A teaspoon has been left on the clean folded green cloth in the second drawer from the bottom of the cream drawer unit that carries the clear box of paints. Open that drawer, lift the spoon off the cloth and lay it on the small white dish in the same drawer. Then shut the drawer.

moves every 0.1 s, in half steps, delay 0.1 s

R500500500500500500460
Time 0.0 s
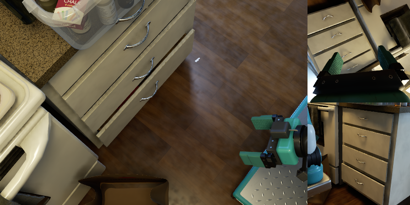C572 R551706296420558514462468413094e629619315

R490510510494506500460
R477526528484516502460
R459542549475528504500
R444556565466538507500
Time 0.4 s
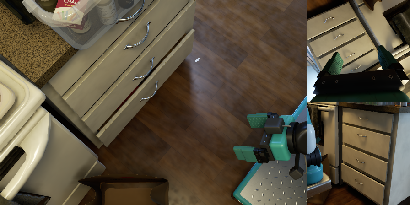C572 R546711302421558517453458422090e624621313

R437566575463546510460
R437570581464548512460
R437570581466548515471
R440570581469546518500
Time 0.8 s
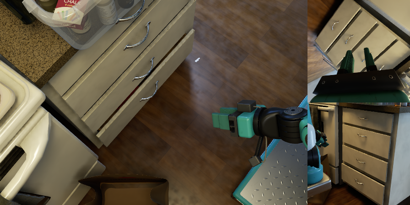C572 R532726319423557529436436456021e602630309

R440570581469546521500
R440572581468548522500
R440572581468550525500
R440572581467550526500
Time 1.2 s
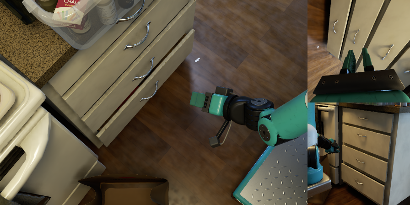C572 R519741337427553543440420497021e581646310

R440570581470546526500
R439570580474542525500
R438564571482532519500
R441554560489518512500
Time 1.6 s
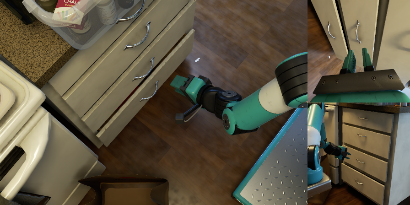C572 R506757355433550554459414529021e566664318

R457534539495508506500
R481514518
hold
hold
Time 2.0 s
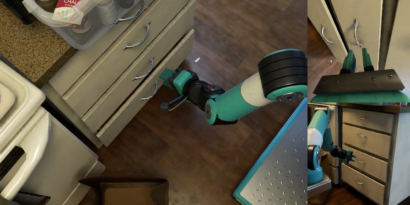C572 R501761360433550555462413532021e563669322

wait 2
R483514506
R466528515
R453542527
R447544530
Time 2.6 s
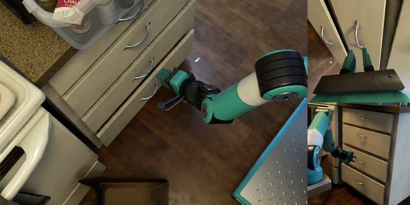C572 R496765362433550556462413532021e560675325

R451542528
R463530525
R474520519
R482512513
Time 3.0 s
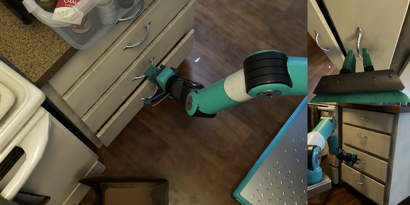C572 R487773368434550556462413532021e557685330

R490506507
hold
hold
hold
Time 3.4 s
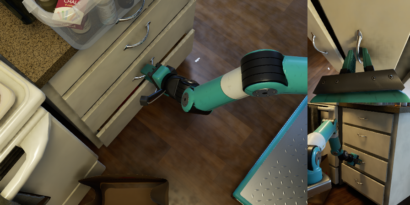C572 R485774370433550555462413532021e557686331

R500500500500500500479
hold
hold
hold
R506500497
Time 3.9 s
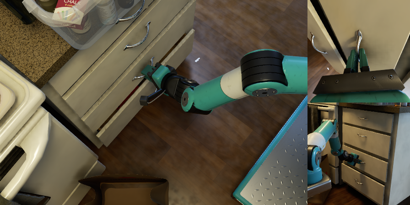C572 R484774370433549556461413531008e557686331

R508500494
R512500490497502500500
R521500484
R530500476499502499500
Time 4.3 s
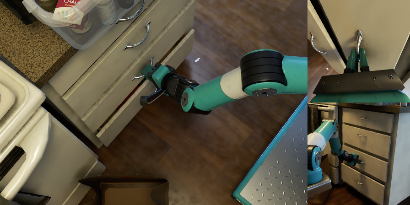C572 R485774369433549556461413530008e557686330

R537500469
R544500465499500499500
R548500460
R555500453
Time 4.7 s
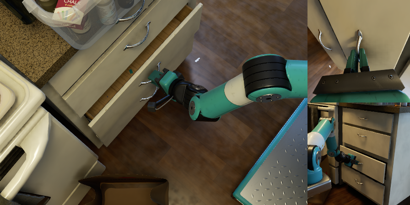C572 R494774362433549555461413530008e558683324

R559500449
R566500444
R569500441
R569500439
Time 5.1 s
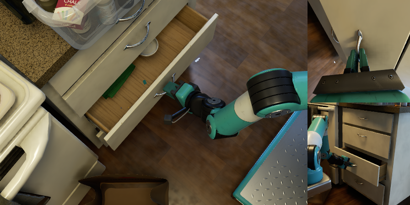C572 R506774352433549555461413530008e561680312

R572500436
R569500439
R566500439
R561500444
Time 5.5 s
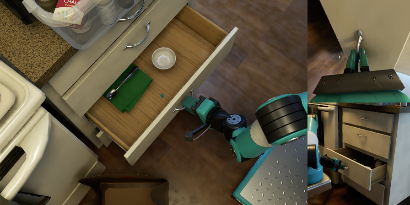C572 R524774338433549555461413530008e566681296

R555500447
R545500455
R537500461
R532500467
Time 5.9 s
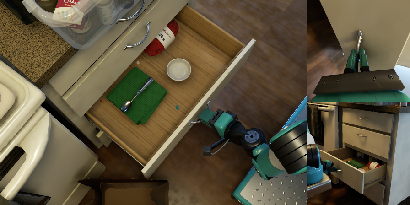C572 R533774330433549556461413530008e573682284

R522500474497498500500
R515500481
R508500486
R502500489
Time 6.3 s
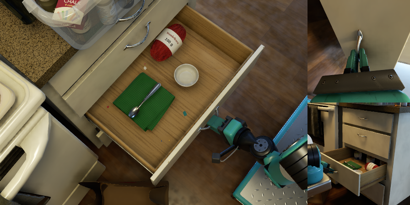C572 R538774326433549556461413530008e576682280

R500500492
hold
hold
hold
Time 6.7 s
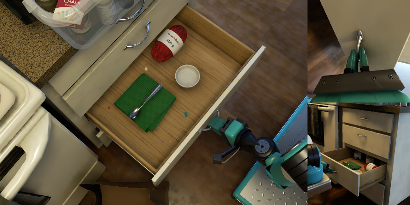C572 R539774325433549556461413530008e576682279

R500500500500500500500
hold
hold
hold
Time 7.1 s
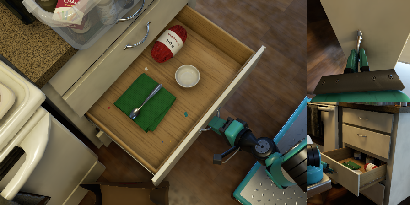C572 R539774325433549556461413530008e576682279

R500500500500500500513
hold
hold
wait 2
R512490487494500500500
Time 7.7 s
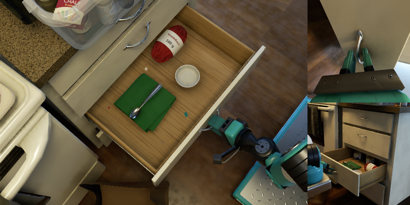C572 R539774325433549556461413530021e576682279

R527478471490502499500
R527470471467514497500
R518472481438528496500
R505470486421538497500
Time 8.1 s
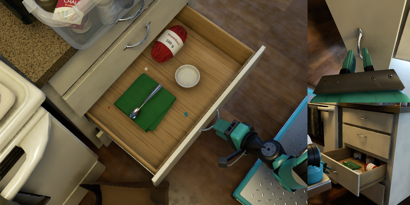C572 R543770321437559550463420547021e581667282

R499466480415542500500
R492458476415544503500
R485452475418546505500
R477444475417548507500
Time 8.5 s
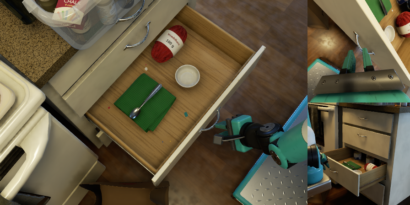C572 R543762316448582524487464592021e585644304

R470444477418550505500
R461448486422554501500
R456456494426556497500
R448466506428558492500
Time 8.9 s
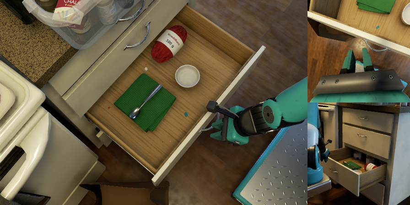C572 R535750312448585492530527591021e590635321

R440474515427562487500
R434488523433560481500
R426498532431562477500
R422510542434562474500
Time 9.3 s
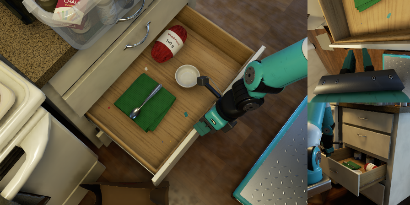C572 R523746315450583474565556552021e585639335

R414520551435562469500
R408530554440558468500
R401540561438558466500
R404546558440556468500
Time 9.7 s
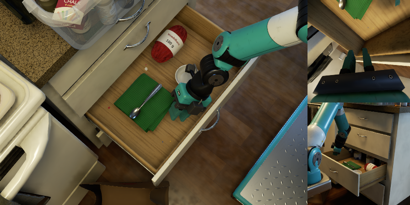C572 R501752328453576455588544482021e572656350

R404556558442554468500
R414566551450548469500
R428578542454542470500
R453576527468530481500
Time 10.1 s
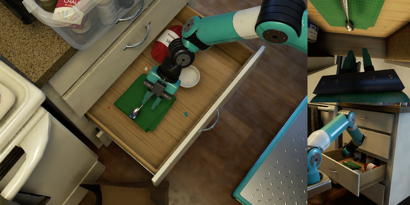C572 R483766339452567444580508440021e563685361

R478564512486516492500
R492540503496506499500
hold
hold
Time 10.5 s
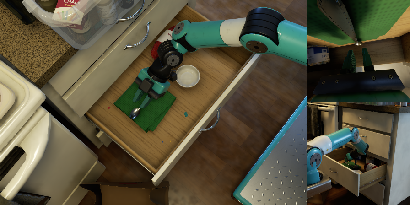C572 R480775341450565443576500435021e561697363

hold
hold
R500504500
R500508500
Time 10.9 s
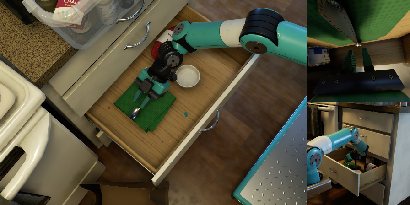C572 R480776341450565443576501435021e561697363

R501510499
R500508497
R500510497
R500510500
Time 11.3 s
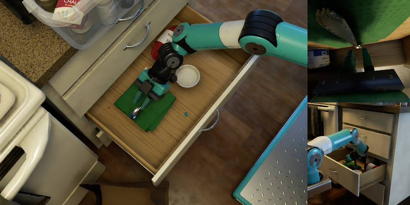C572 R480778341450565443576501435021e561698363

R500510500
R500510500
R500510500
R500510500
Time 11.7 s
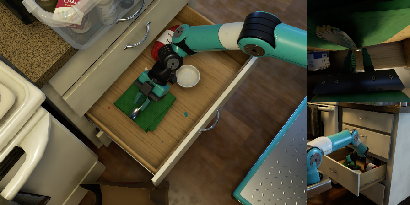C572 R480780341450565443576501435021e561700363

R500510500
R500500500
hold
hold
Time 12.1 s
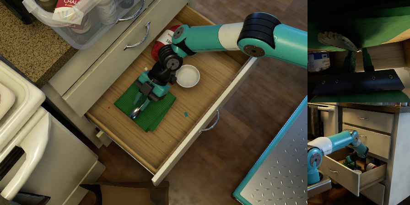C572 R480780341450565443576501435021e561701363

hold
hold
hold
R500500500500500500478
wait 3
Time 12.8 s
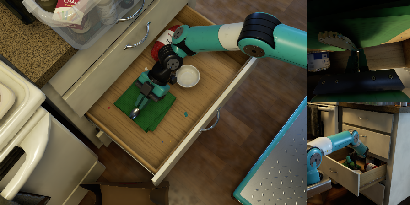C572 R480780341450565443576501435005e561701363

R501500501
R506486503
R513466507
R532462522499496499500
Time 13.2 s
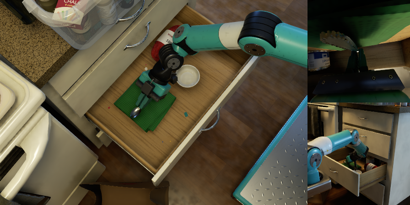C572 R481777341450565443576501434005e561696363

R561476538499494499500
R576486547
R579490550
R579492550499500499500
